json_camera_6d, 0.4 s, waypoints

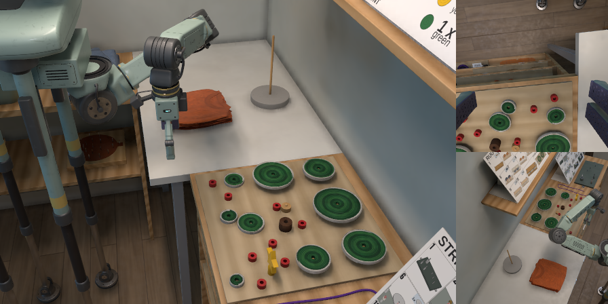R -144 -23 1216, 0 80 60, -10 -60 80, 120. Base. Camera 1728, 0 -80 -60
{"arm": {"position": [-0.144, -0.023, 1.216], "rotation": [-0.995, 0.061, -0.083, -0.103, -0.597, 0.795], "gripper": 0.120}, "base": [0.000, 0.000, 0.000]}

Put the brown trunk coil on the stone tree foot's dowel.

{"arm": {"position": [-0.145, -0.023, 1.216], "rotation": [-0.995, 0.062, -0.082, -0.103, -0.597, 0.795], "gripper": 0.120}, "base": [0.039, 0.009, -0.001]}
